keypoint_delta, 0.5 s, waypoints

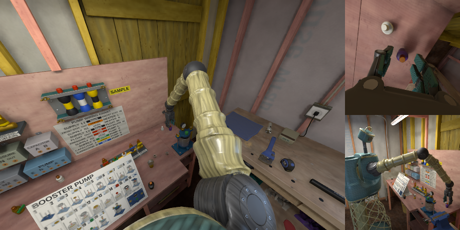R -24 749 887, 1 100 -1, 73 0 68, 55. Base. Head -49 35. Camera 821, 0 58 81, 100 0 0

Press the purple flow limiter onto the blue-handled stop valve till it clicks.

R500537500499500500499500500 B500500500 E500500
